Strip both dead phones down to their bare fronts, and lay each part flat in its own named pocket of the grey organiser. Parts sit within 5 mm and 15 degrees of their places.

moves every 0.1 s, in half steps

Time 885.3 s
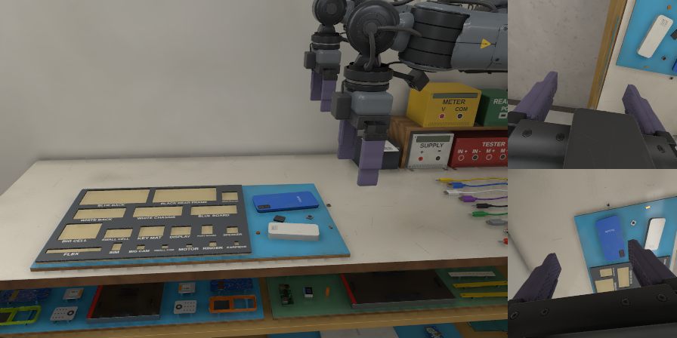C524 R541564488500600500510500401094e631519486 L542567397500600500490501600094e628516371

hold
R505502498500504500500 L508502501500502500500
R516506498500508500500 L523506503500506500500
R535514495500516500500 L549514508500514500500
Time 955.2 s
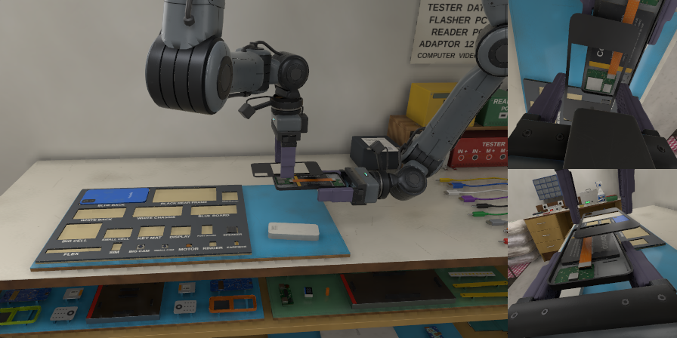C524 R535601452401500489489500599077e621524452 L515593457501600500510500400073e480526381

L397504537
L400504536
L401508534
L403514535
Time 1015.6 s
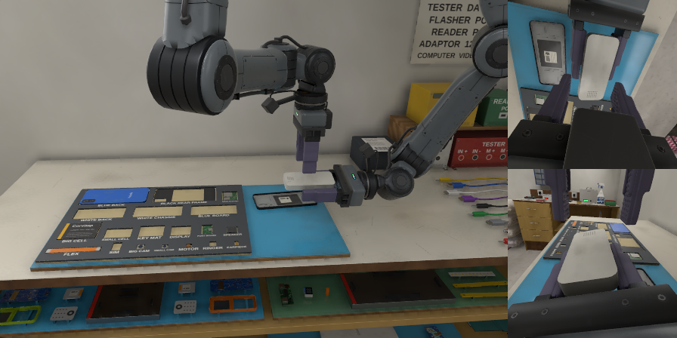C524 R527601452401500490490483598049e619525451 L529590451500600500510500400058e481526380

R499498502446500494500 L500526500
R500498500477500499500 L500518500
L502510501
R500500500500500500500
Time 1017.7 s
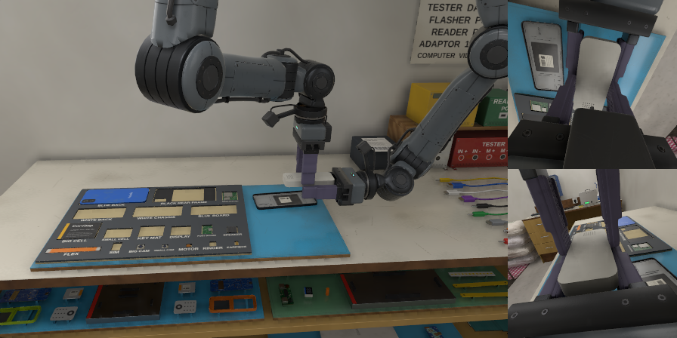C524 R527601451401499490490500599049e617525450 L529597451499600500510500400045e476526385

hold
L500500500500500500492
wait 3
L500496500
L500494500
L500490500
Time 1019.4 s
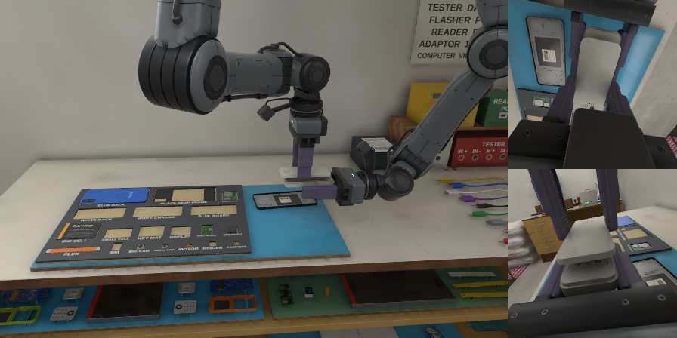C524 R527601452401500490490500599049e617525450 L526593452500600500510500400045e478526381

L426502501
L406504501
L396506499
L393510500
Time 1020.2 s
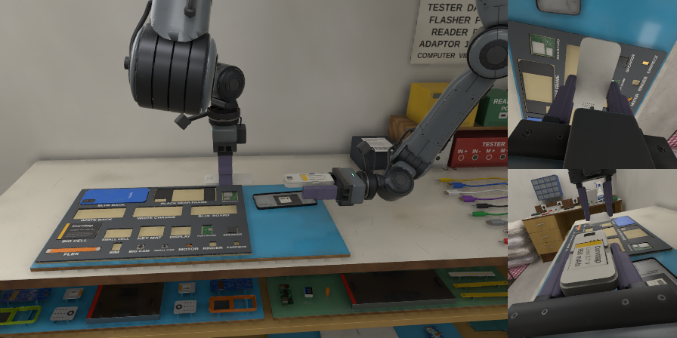C524 R527601452401500490490500599049e617525450 L482599452500600500510500400045e477523371

L397526502
L397526502
L395528501e459496515
L397528502
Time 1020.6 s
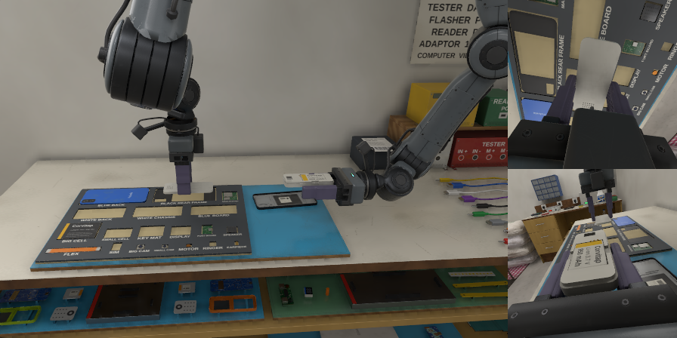C524 R527601452401499490490500599049e617525450 L459605453500600500510500400045e468523374

L400528501
L397526502
L394526503
L397526502
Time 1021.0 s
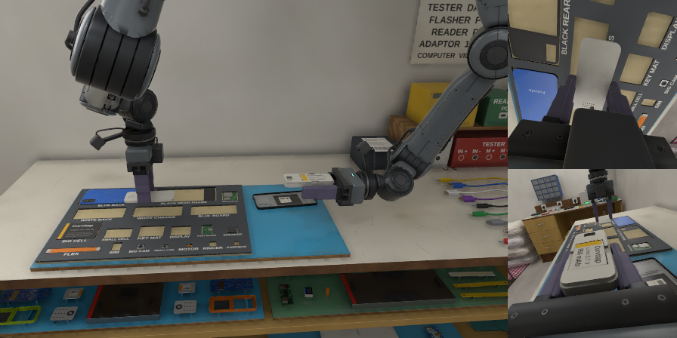C524 R527601452401500490490500599049e617526450 L436611453500600500510500401045e457520380

L399526503
L399528503
L402526502
L418526500
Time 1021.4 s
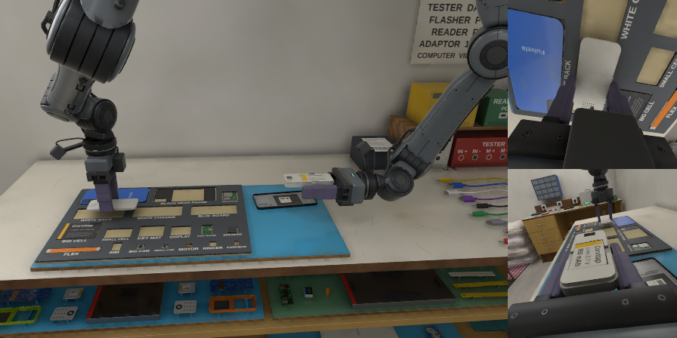C524 R527601452401500490490500599049e617526450 L415617453500600499510499401045e446516389

L439524500
L467518501
L487512501
hold
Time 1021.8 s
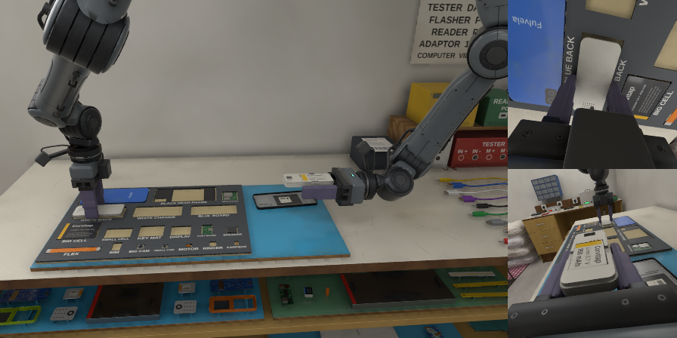C524 R527601452401499490490500599049e617526450 L408621453500600500510500401045e443515395

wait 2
L500500500
hold
L503502499
hold
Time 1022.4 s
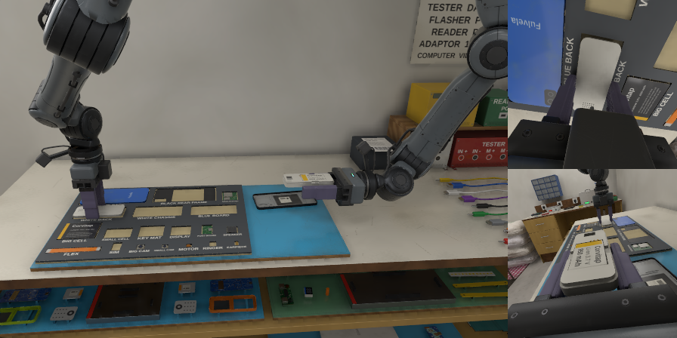C524 R527601452401499490490500599049e617526450 L408621453500600500510500401045e443515395

L503504499
L500504500500500500510
L500502500500500500506
hold
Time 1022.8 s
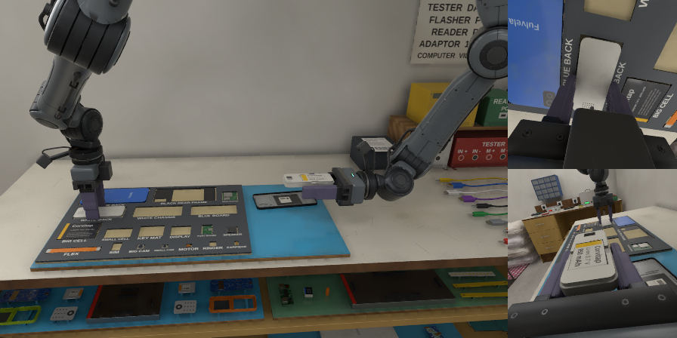C524 R527601452401499490490500599049e617526450 L409622453500600500510500401048e443515395

hold
hold
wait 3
L504488500e507504488
L513478499e511506479
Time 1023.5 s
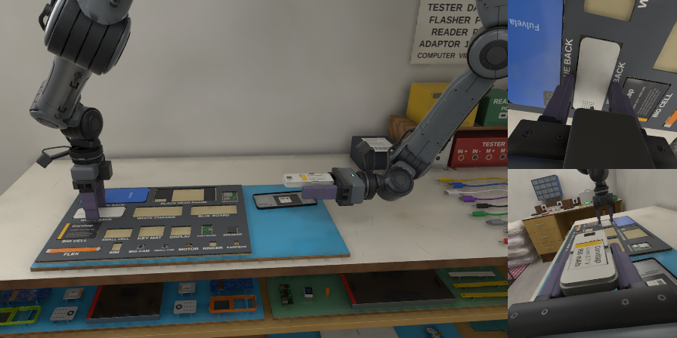C524 R527601452401499490490500599049e617526450 L409622453500600499510499401051e444515394

L538474499
L564474499500500500505
L590474499
L603474498
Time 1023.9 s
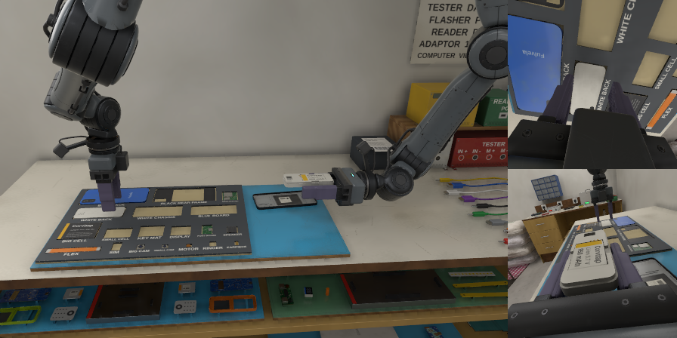C524 R527601452401499490490500599049e617526450 L419616453499600500510500401051e449518385

L607474498
L609474499e553516466
L608474500e557516472
L608474500e554514475
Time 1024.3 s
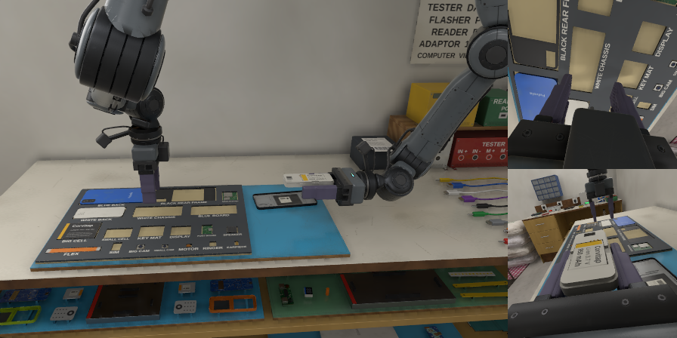C524 R527601452401499490490500599049e616525450 L446609453499600500510500401056e460521377

L607474500e551512478
L609474499e550510480
L609474499e549506482
L607474500
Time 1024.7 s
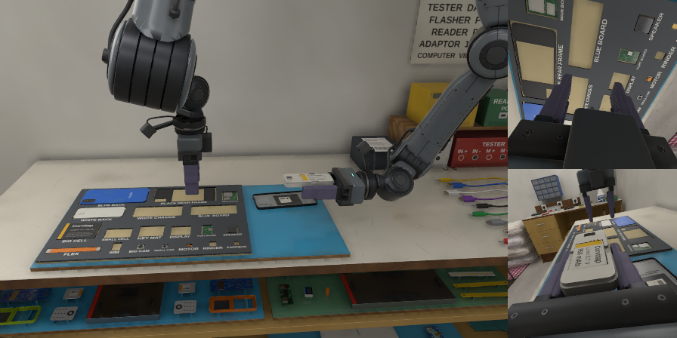C524 R527601452401499490490500599049e617525450 L469603452500600500510500400056e471523373

L607472500
L607472500
L607474500
L607474498
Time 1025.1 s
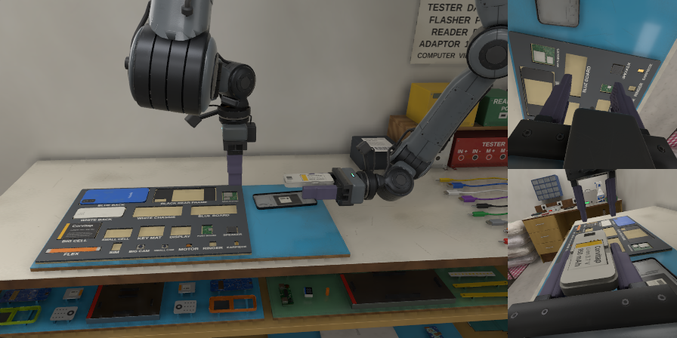C524 R527601452401499490490500599049e616525451 L493597452500600500510500400056e477523371

L609476499
L608480500
L604488501
L598492500
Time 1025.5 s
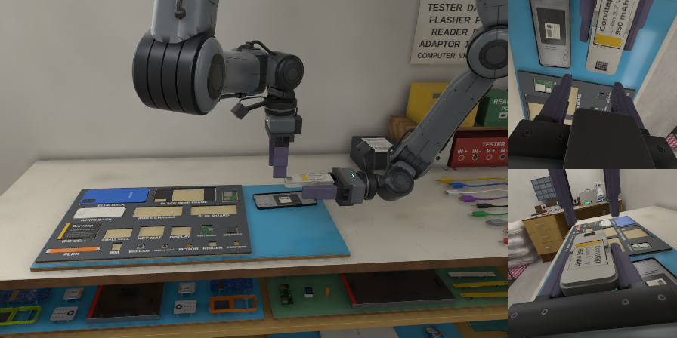C524 R527601452401499490490500599049e616525450 L517592452499600500510500401056e478525376

L574496499
L548498499
L522500499
hold
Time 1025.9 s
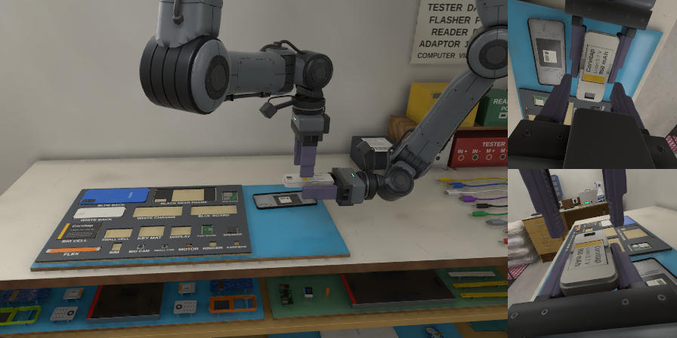C524 R527601452401500490490500599049e616525450 L528592452499600500510500401056e479526381

hold
hold
L500510500
L501520498
L499522497499500502500
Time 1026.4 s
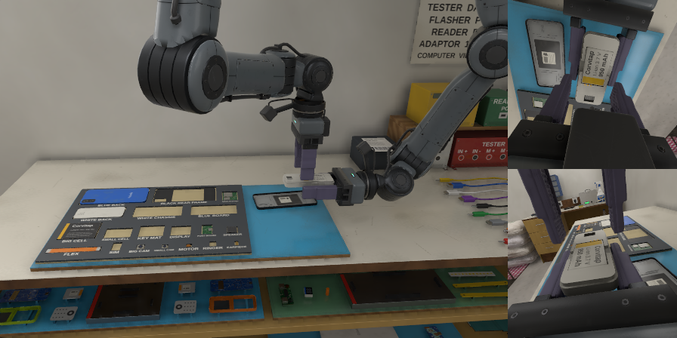C524 R527601452401500490490500599049e616525450 L528594451500600500510500400056e477526382

L498516499
L500510500
L500506500
hold
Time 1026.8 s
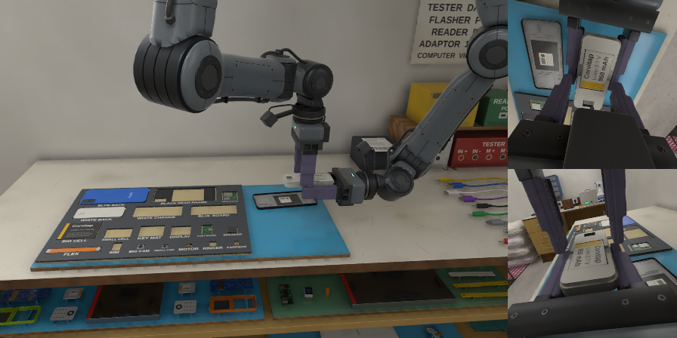C524 R527601452401499490490500599049e616525450 L528597451499600500510500401056e476526384

hold
L500500500500500500479
hold
hold
hold
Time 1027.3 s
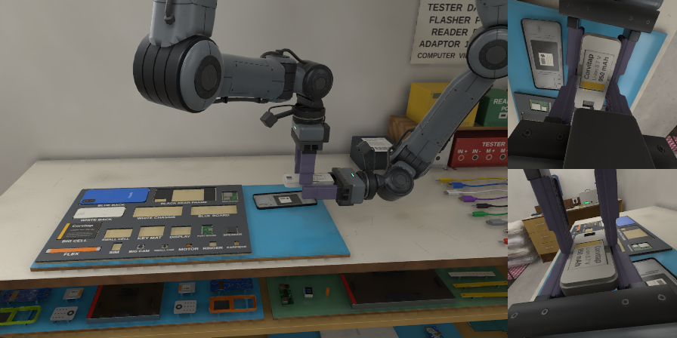C524 R527601452401499490490500599049e616525450 L528597451499600500510500401042e476526384

hold
hold
hold
L500500500500500500490
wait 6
L500498500
L500496500
L500492500
L500488500
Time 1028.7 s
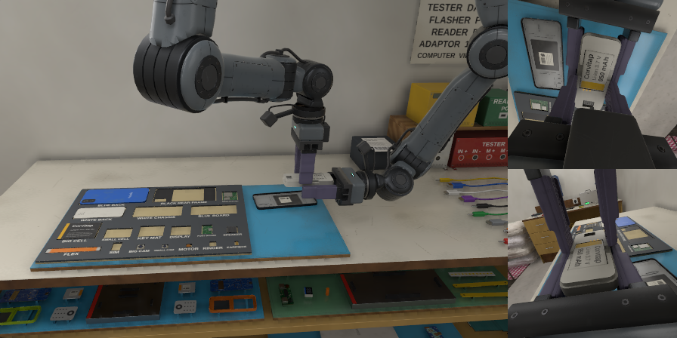C524 R527601451401499490490500599049e617525450 L528596451498600499510500401042e476526384

L502486501
L501490498
L500494500
L500496500
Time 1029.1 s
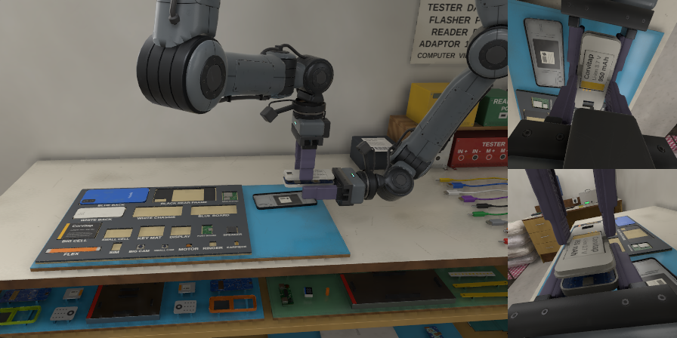C524 R527601452401500490490500599049e616525451 L528594451499600500510500400042e477526382

hold
hold
hold
L493496501501500498500
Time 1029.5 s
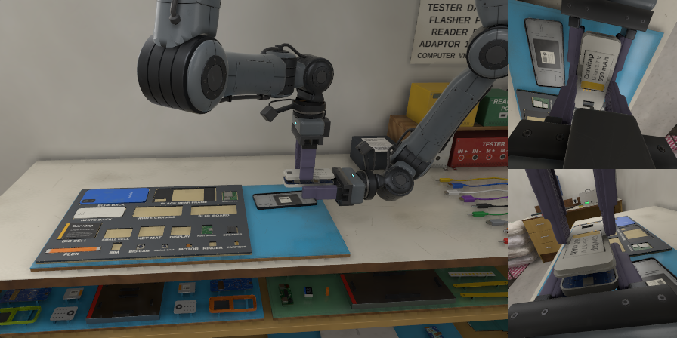C524 R527601452401499490490500599049e616525450 L528594451499600500510500400042e478526382

L480490502
L452494501
L425500503
L403504504
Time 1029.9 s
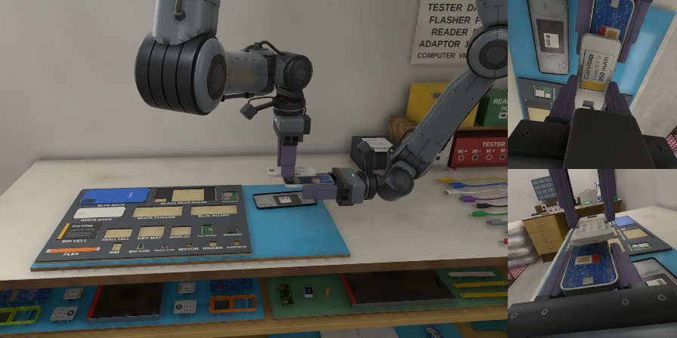C524 R527601452401500490490500599049e617525451 L516593452500600500510500400042e478525376

L391506506
L391514506
L393522507
L395532506
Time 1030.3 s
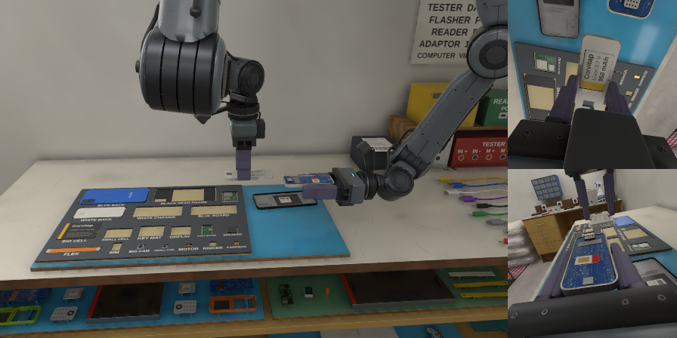C524 R527601452401500490490500599049e617525450 L492597453500600500510500400042e480524371

L397540506
L397542506
L397542506
L398544504
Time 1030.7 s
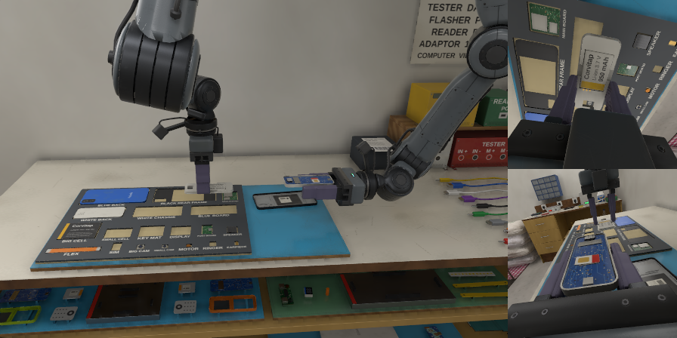C524 R527601452401500490490500599049e617525450 L469606455500600499510499400042e471523375

L397544506
L397542506
L402540506
L418538504
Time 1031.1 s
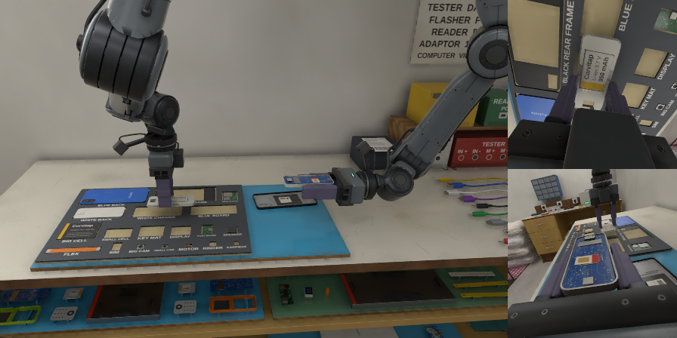C524 R527601452401499490490500599049e617525450 L447616456500600499510499401042e459521381

L438534504
L464524502
L487514501
L500508500
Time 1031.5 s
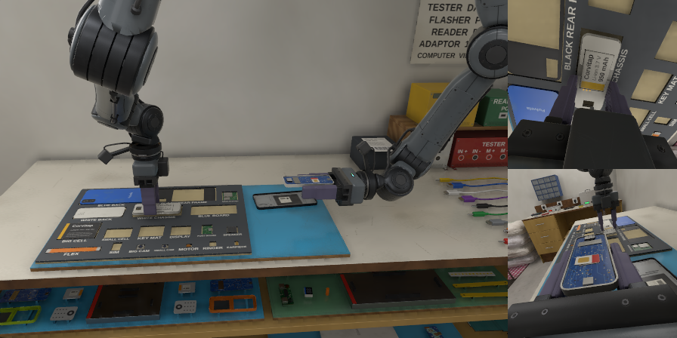C524 R527601452401499490490500599049e616525450 L441621456500600500510500401042e455520385

hold
L500500500
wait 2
L502500501
hold
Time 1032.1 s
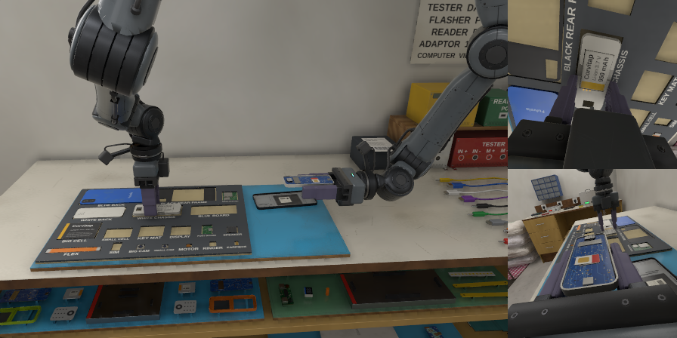C524 R527601452401499490490500599049e616525450 L441621456500600500510500401042e455520385

L502502501
L500504500
L500506500
L499506502500500500510
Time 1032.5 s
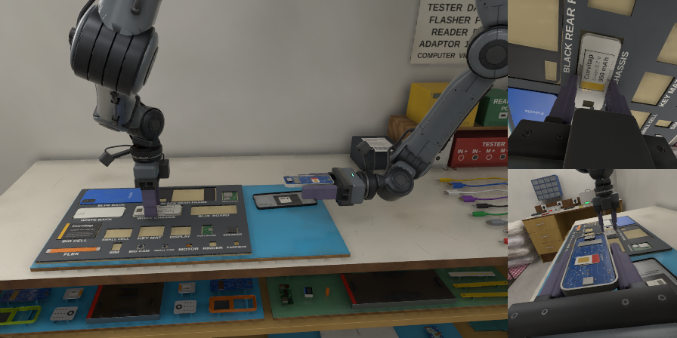C524 R527601452401499490490500599049e616525450 L441622456500600499510500401042e455520385

L499502502500500500506
L500500500
hold
hold
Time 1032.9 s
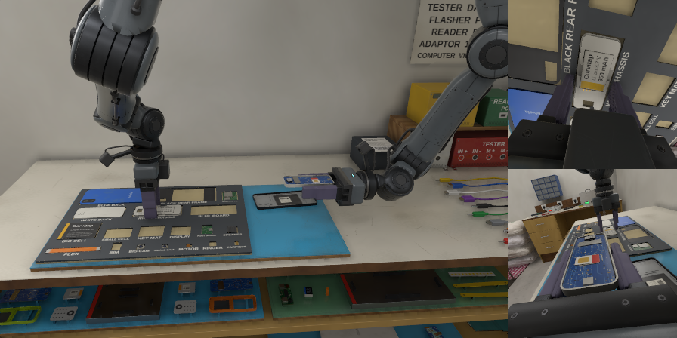C524 R527601452401499490490500599049e616525450 L441622456500600499510500401050e455520386

hold
hold
hold
L504492502502500496500
L508484501502500490500
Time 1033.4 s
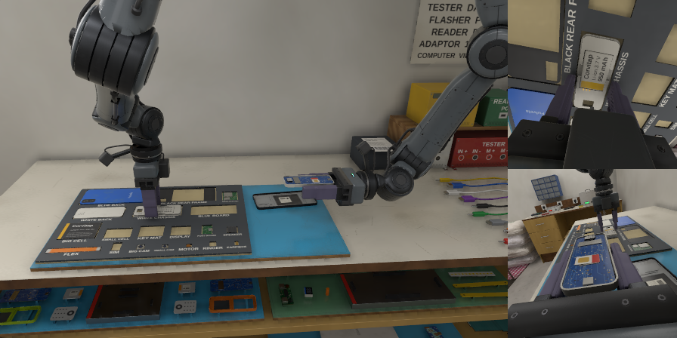C524 R527601452401499490490500599049e616525450 L441621457501600500510500401048e455520385

L514484502502500481500
L523488503502500470493
L526492505504500465500
L527492503504500465500
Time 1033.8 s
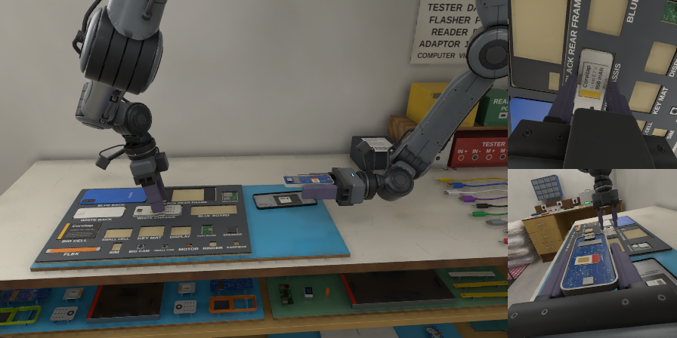C524 R527601452401499490490500599049e616525450 L446619457520598502510500401044e456521390

L522494500502500475500e498502530
L513494501501500483500e500502520
L508498501
hold
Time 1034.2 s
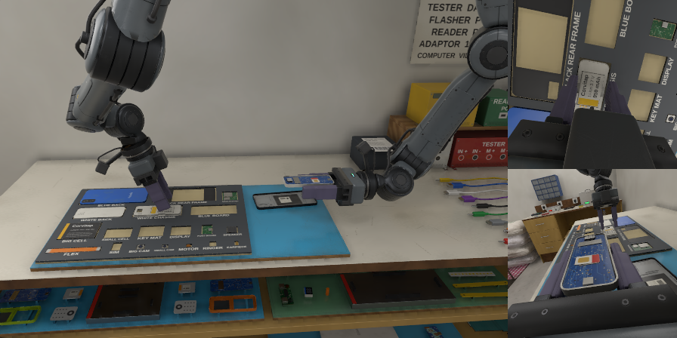C524 R527601452401499490490500599049e617526450 L449617457534594503510500401041e455521394

L500500500
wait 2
L500506500
L500512500
L500514500
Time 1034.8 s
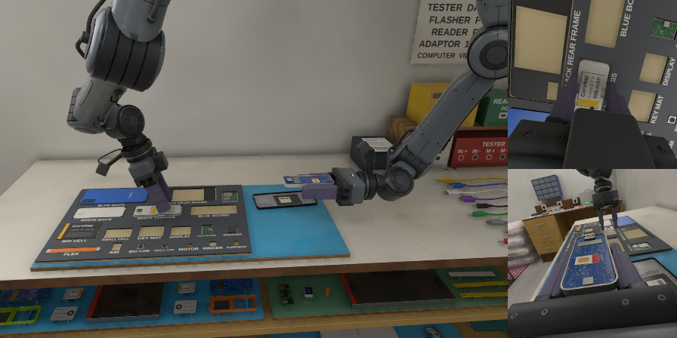C524 R527601452401499490490500599049e617526450 L449619457534594503510500401041e455521395

L500512500
L500508500
L500504500
L500502500
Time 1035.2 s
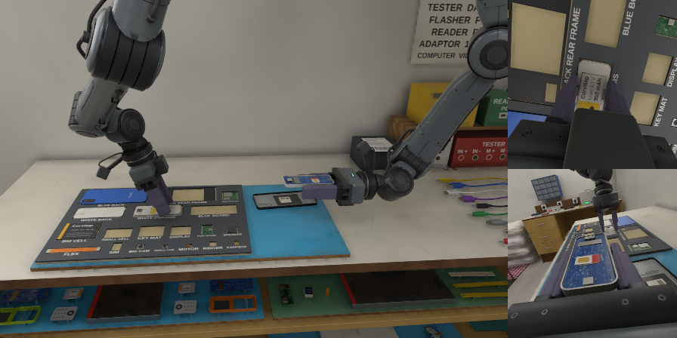C524 R527601452401499490490500599049e617526450 L449621457534594503510500401041e455521395

hold
L500500500501500498490
hold
hold
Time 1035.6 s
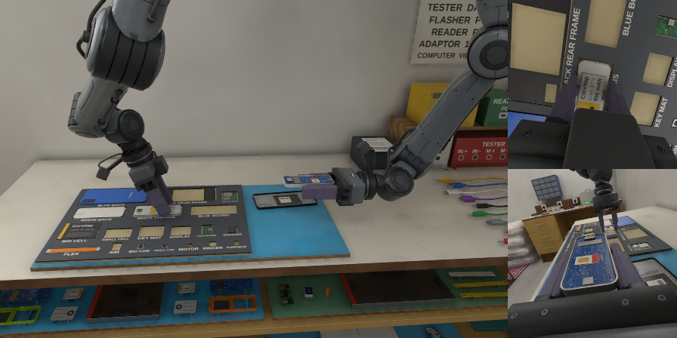C524 R527601452401499490490500599049e617526450 L449621457534594503510500401041e455521396

hold
hold
L500502500
hold
L500500500499500502496
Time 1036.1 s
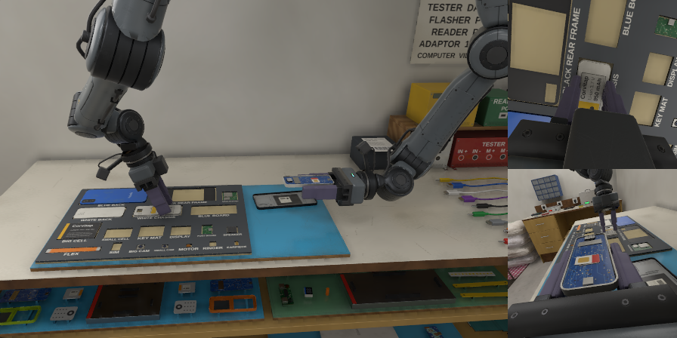C524 R527601452401499490490500599049e617526450 L449621457534594503510500401033e455521396

hold
hold
L501494498
L499486497
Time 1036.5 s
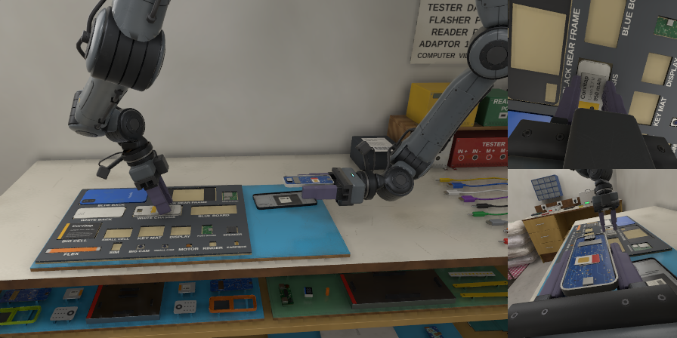C524 R527601452401499490490500599049e617526450 L449620457534594503510500401033e455521395

L493482491
L484484480
L468492458
L452498438
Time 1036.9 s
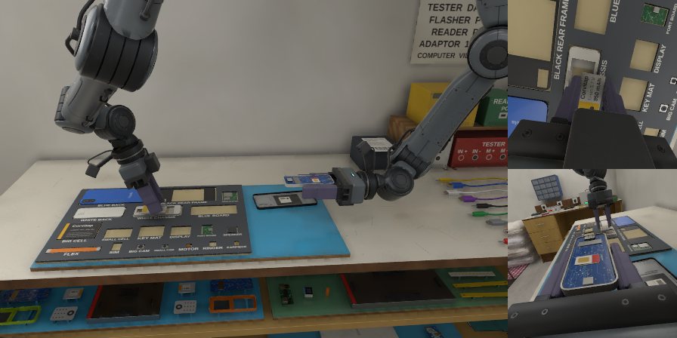C524 R527601452401500490490500599049e617526450 L444617451534594503510500401033e453520391

L441500425
L438500421
L448506432e482486471
L462510451e490490483
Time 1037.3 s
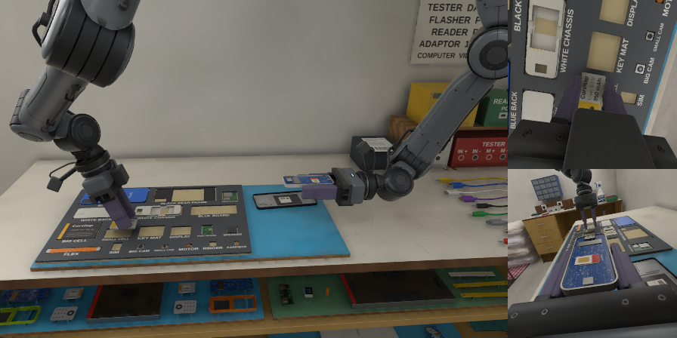C524 R527601451401499490490500599049e617526450 L432618435534594503510500401033e448517383

L480510474
L491508490
L498506499
hold
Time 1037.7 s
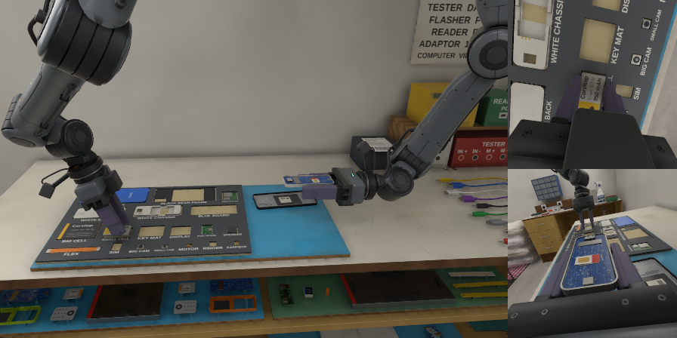C524 R527601452401499490490500599049e617525450 L430620433534594503510500401033e447516382

L500500500
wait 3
L502502501
L503502499501500498500
L503504499
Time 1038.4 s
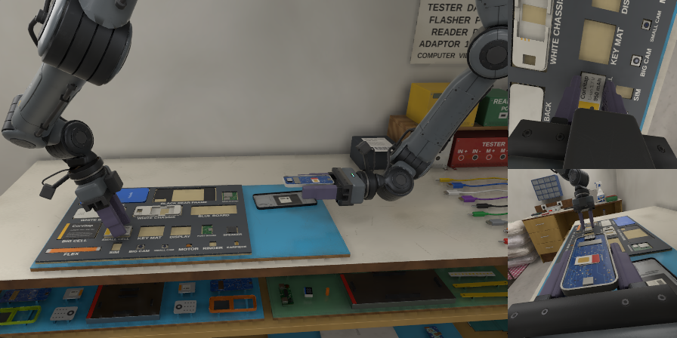C524 R527601452401499490490500599049e617526450 L430620433535594503510500401033e447516382

L498504499
L500504500
L500504500500500500510
L500504500500500500506
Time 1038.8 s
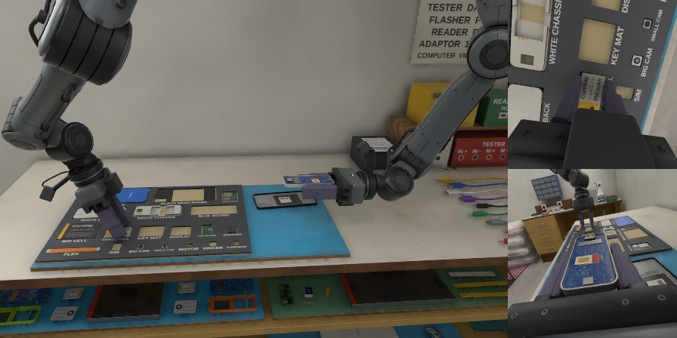C524 R527601452401499490490500599049e617525450 L430621433535594503510500401033e447516383

hold
hold
hold
hold
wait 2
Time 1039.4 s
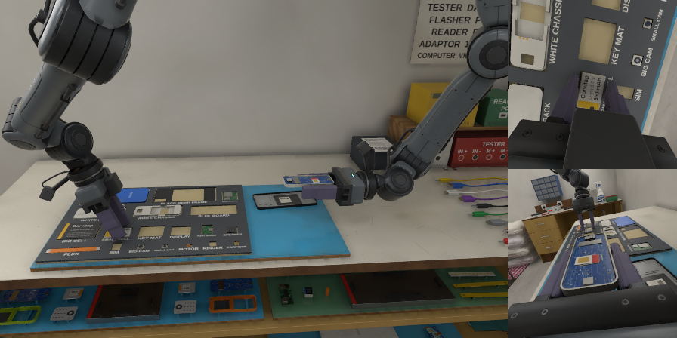C524 R527601452401499490490500599049e617526450 L430621433535594503510500401039e447516383

L504490500
L514476504501500503500
L536470507500500504500
L563472511499500506481
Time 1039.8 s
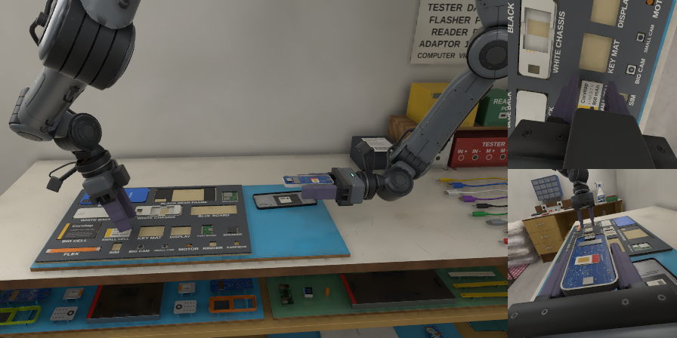C524 R527601452401499490490500599049e617526450 L436616434532595503510500401039e449516378

L586474517499500508500e555516458
L598472520498500510500e562516461
L604470520498500510500e562512468
L602470520498500510500e557510474
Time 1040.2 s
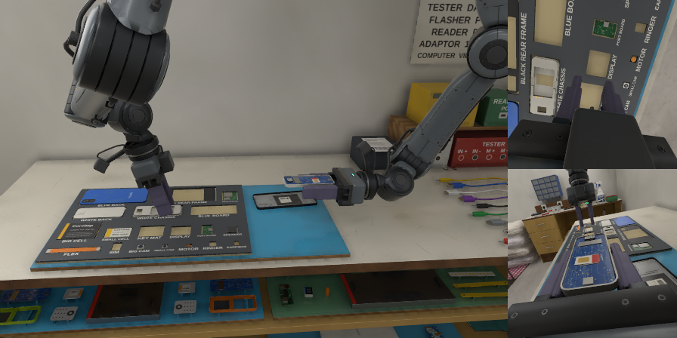C524 R527601452401499490490500599049e617525450 L457609438525597502510500401023e462519370

L602470522500500511500e556510480
L604470522500500511500e556510485
L604470520498500510500e554508490
L602470522498500510500e550506495
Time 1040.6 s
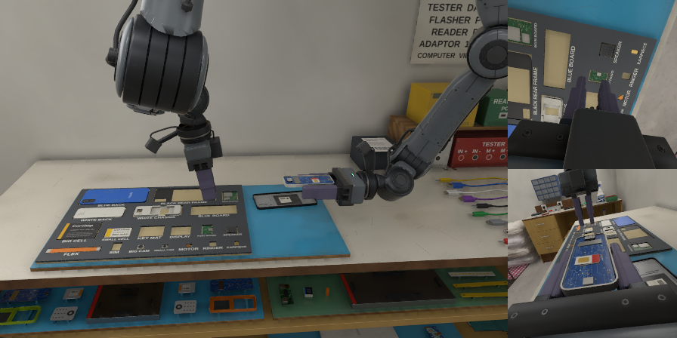C524 R527601452401499490490500599049e617525450 L480602443516599501510500401020e474521366

L602470522500500511500e543504496
L604470520500500511500e529504499
L604470520498500510500e511504509
Re506498501 L603470524498500510500e497506523
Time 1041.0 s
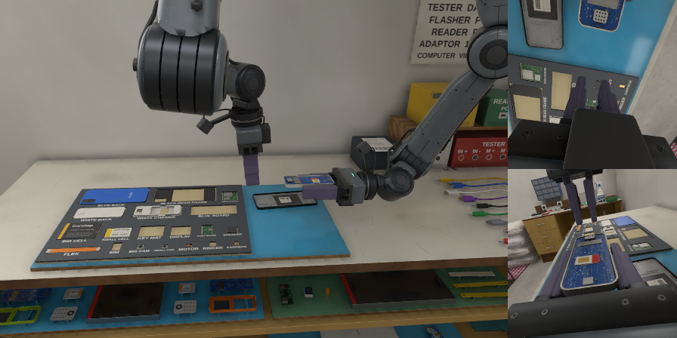C524 R527601451401500490490500599049e617525450 L503596447508600500510499401020e481522366

L599476523500500511500
L594484518501500509500
L571492513499500506500
L544496510498500504500
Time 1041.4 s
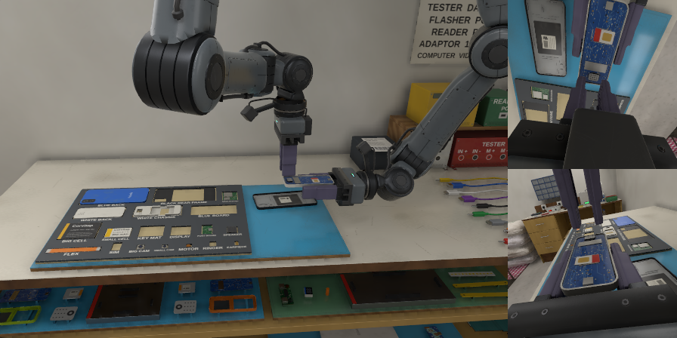C524 R527601452401500490490500599049e617525451 L520593451501600500511500401020e478525376

L522498505
hold
hold
hold
